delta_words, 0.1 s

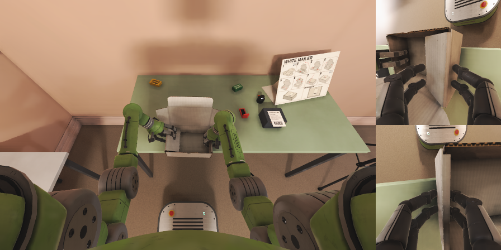R 135 791 380, -12 99 1, -99 -12 6, 7, tips 18 -8 146, 18 15 145, -18 16 145, -18 -7 145. L -103 732 392, 56 83 -2, -83 56 4, 53, tips 19 35 147, 18 -34 147, -18 -34 147, -18 35 147. Base. Head 0 57. Camera 817, 0 84 54, 100 0 0

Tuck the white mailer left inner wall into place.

R right 0 tipaway 0 close 7t500501500i500497499m500496498r500503499 L right 0 tipaway 0t500499500i500500500m500500500r500499500 B500500500
